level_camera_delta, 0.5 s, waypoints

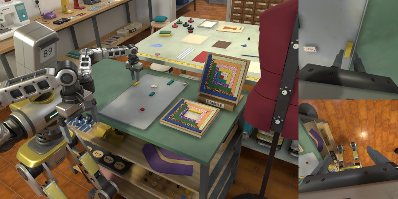R -267 558 678, 0 100 0, -57 0 -82, 110. L -162 878 1553, 0 100 0, -82 0 57, 29. Base. Camera 927, -4 56 83, 100 8 0

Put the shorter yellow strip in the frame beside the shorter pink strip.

R500500500 L500526500500500500500 B500500500
